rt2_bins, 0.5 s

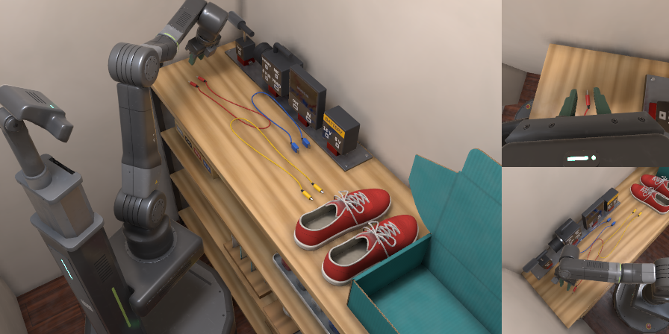R 564 191 89, 6 50 -87, 99 -12 0, 31. Camera -485 -848 1110, 54 42 -73, 59 -81 -3

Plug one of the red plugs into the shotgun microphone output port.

0 128 119 99 128 128 130 184
